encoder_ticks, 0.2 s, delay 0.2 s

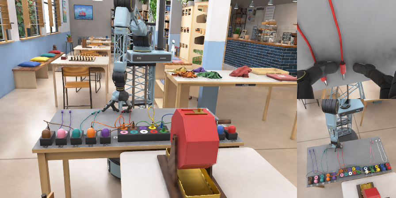R joints 31 57 -1 122 -3 11 90, 433 -249 6, -16 7 -99, -48 -88 2, 31, tips 0 -30 157, 30 125 157, 0 24 160, -30 125 157. Torso joints 640. Base. Camera 1984 -549 614, -91 29 -31, 30 95 4
2406,2692,2034,3437,2013,2175,3066,31,0,-30,157,30,125,157,0,24,160,-30,125,157,640,0,0,2048

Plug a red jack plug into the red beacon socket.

2401,2693,2034,3436,2015,2175,3069,22,0,-24,158,30,124,158,0,20,160,-30,126,156,640,0,0,2048
